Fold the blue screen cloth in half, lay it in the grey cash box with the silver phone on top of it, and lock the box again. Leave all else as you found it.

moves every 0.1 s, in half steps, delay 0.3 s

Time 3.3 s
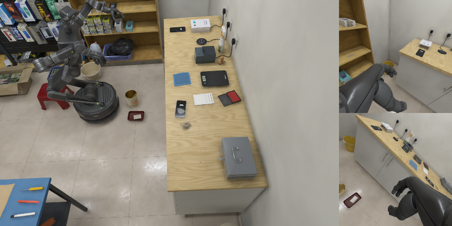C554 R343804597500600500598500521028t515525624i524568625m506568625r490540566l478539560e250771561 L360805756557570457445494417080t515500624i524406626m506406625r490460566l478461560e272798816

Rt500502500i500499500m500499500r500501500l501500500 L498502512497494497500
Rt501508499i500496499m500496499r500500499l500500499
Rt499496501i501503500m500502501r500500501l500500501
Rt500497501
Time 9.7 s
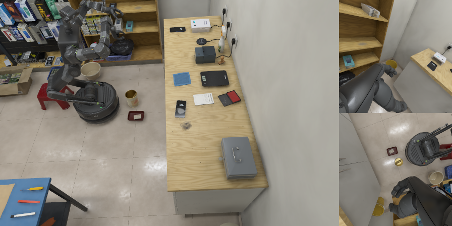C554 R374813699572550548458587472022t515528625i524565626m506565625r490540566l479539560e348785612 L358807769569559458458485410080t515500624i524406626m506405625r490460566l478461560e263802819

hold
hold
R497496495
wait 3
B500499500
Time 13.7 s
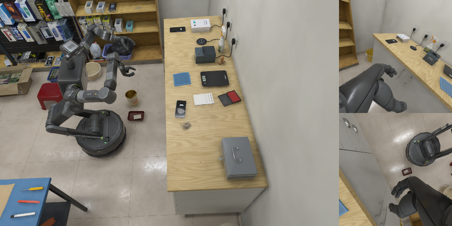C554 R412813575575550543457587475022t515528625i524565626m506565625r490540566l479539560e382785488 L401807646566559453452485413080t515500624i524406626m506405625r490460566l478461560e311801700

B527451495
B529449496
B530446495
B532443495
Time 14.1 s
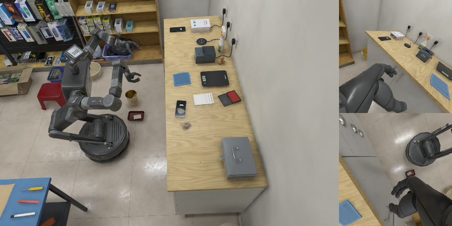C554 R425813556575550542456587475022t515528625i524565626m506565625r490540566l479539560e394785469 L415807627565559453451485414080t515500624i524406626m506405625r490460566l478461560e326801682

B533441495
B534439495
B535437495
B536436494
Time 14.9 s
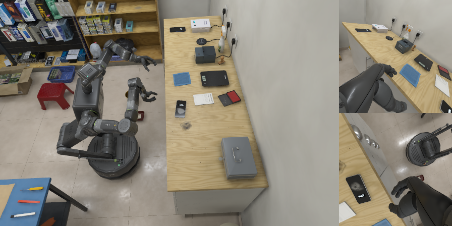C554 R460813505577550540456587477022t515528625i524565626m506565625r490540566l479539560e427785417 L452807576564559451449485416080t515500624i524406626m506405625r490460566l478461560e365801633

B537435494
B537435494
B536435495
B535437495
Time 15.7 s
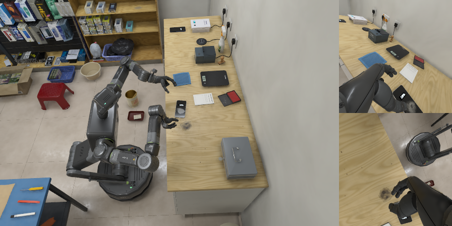C554 R496813447578550537455587478022t515528625i524565626m506565625r490540566l479539560e460785362 L490807518562559449446485417080t515500624i524406626m506405625r490460566l478461560e405802579

B530447495
B528450496
B526454496
B524457496
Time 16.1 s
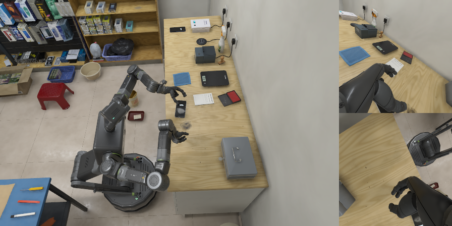C554 R511813421579550536455587479022t515528625i524565626m506565625r490540566l479539560e473785337 L506807493561559448445485418080t515500624i524406626m506405625r490460566l478461560e422802555

B522461496
B520464497
B518468498
B516472498
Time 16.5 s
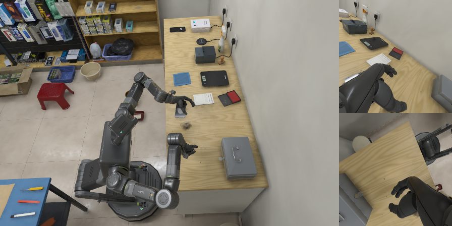C554 R523813400579550535454587480022t515528625i524565626m506565625r490540566l479539560e484785317 L519807472561559447444485419080t515500624i524406626m506405625r490460566l478461560e435802536

B513477498
B510481498
B508485498
B506490499
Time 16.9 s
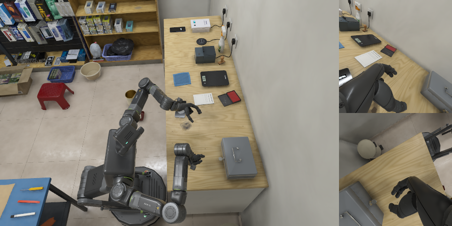C554 R531813386579550535454587480022t515528625i524565626m506565625r490540566l479539560e490785305 L527807458560559447443485419080t515500624i524406626m506405625r490460566l478461560e443802524

B504494500
hold
hold
hold
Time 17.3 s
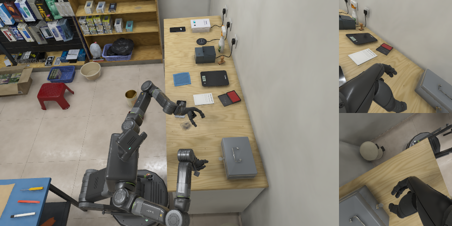C554 R534813380579550535454587480022t515528625i524565626m506565625r490540566l479539560e493785299 L531807451560559446443485419080t515500624i524406626m506405625r490460566l478461560e446802519

hold
hold
R507508504
R517520514
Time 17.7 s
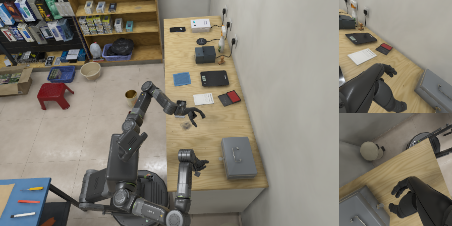C554 R534813380579550534454587480022t515528625i524565626m506565625r490540566l479539560e493785299 L531807452560559446443485419080t515500624i524406626m506405625r490460566l478461560e446802519

R531536529
R542548539
R549558545
R551560546
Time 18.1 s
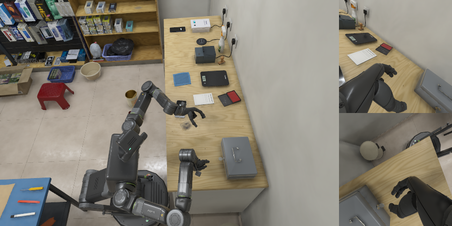C554 R537816382579550534454586480022t515528625i524565626m506565625r490540566l479539560e495787303 L531807452560559446443485419080t515500624i524406626m506405625r490460566l478461560e447802519

R550554541
R546544534
R541530524
R536518518
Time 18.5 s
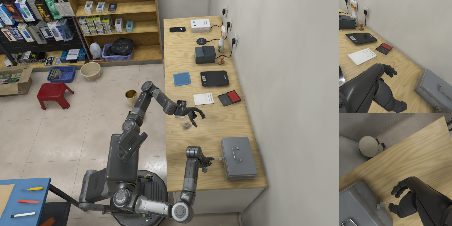C554 R547829392579551534454586480022t515528625i524565626m506565625r490540566l479539560e500794313 L531807452560559446443485419080t515500624i524406626m506405625r490460566l478461560e447802519

R530508512
R522502509
R515498505
R508496502
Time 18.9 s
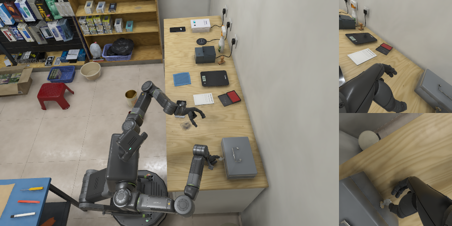C554 R556835398579550534454586480022t515528625i524565626m506565625r490540566l479539560e501797319 L531807452560559446443485419080t515500624i524406626m506405625r490460566l478461560e447801519

R503496499
hold
hold
Rt500504500i500496500m500498500
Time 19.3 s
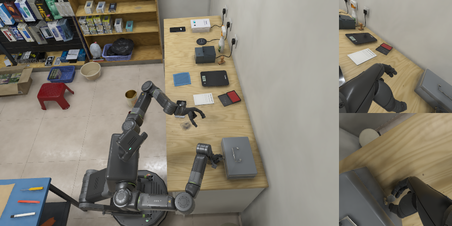C554 R560836399579550534454586480022t515528625i524565626m506565625r490540566l479539560e502797321 L531807452560559446443485419080t515500624i524406626m506405625r490460566l478461560e447801519

Rt500506500i500494500m500495500
Rt500506500i500494500
Rt500506500i500494500m500495500
Rt500505500i500494500m500495500
Rt500505500i500494500m500495500
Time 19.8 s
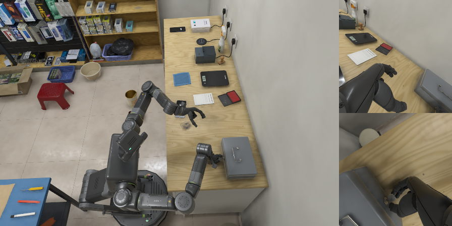C554 R560835399579550534454587480014t515532625i524561626m506562625r490540566l479539560e502797321 L531807452560559446443485419080t515500624i524406626m506405625r490460566l478461560e447801519

Rt500505500i500493500m500495500
Rt500501499i500497499m500495500
Ri500498499m500495500
Rt501515495i498490496m500496497r500500499l500500499
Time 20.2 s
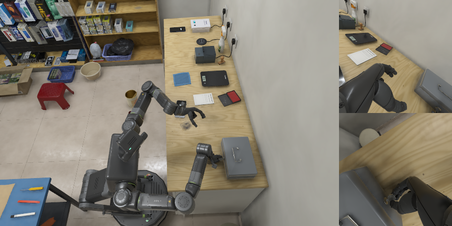C554 R560835399579550534454587480003t515538625i524555626m506556625r490540566l479539560e502797321 L531807452560559446443485419080t515500624i524406626m506405625r490460566l478461560e447801519

Rt503527489i496485494m499492494r500500497l500500497
Rt503531486i495483493m499490493l501500497
Rt504532484i495481491r500500497
Rt504532483i495479490m500494497r500500497l501501497
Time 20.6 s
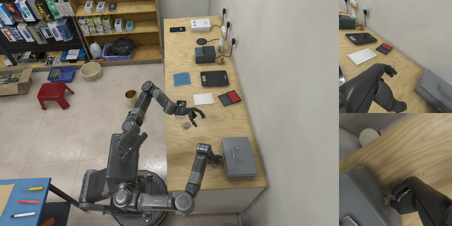C554 R560835399579550534454587480000t515539624i525554626m506551624r490540565l479539559e502797321 L531807452560559446443485419080t515500624i524406626m506405625r490460566l478461560e447801519

Ri498478490m500496498
Rt504530484i499479491m500493496r500500497
Ri495480491r500500497l500500498
hold
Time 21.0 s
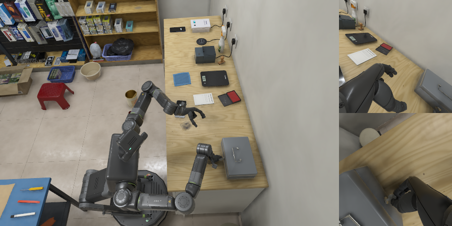C554 R560835399580550535454587480000t516542624i522554626m505547621r490540562l479540555e502797321 L531807452560559446443485419080t515500624i524406626m506405625r490460566l478461560e447801519

R497500497498500499500t503528486m501497498r500501497l500500498
R494500498487498496500
R494502498476494490500
R494504498464492487500r499501499l500501499
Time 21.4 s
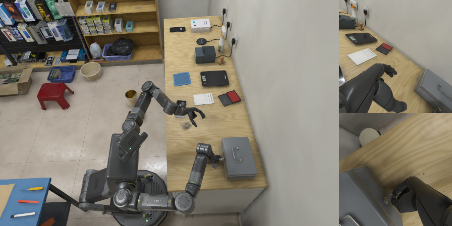C554 R560835399580550535454587480000t515544623i522554626m504544620r490540559l479540553e502797321 L531807452560559446443485419080t515500624i524406626m506405625r490460566l478461560e447801519

R494504498457490482500
R494504498452486480500
R495504496447482481500r500502499l500501499
R496506494443480482500
